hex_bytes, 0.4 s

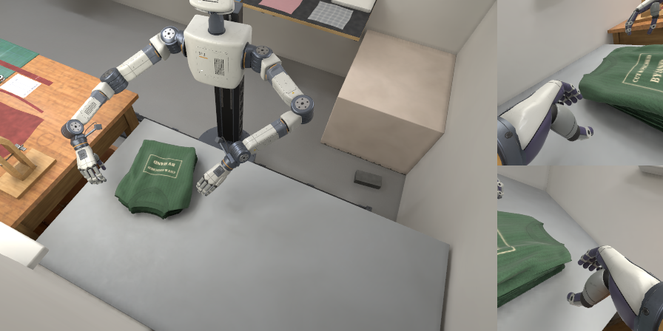R -596 1179 702, 32 93 -16, 28 -26 -93, 64, tips 15 7 124, 21 86 125, 4 86 125, -12 87 122, -27 89 109. L -144 1191 670, -37 93 2, 62 24 75, 63, tips 15 -8 125, 21 -86 125, 4 -86 125, -12 -87 122, -28 -89 109. Base. Camera 1299, 3 84 54, 100 -4 0

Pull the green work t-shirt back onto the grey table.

8CD8DD8B866E78061F55480080080080080080080080080080080080080080080082A6778DC9BF797AB7578800800800800800800800800800800800800800800800800800800
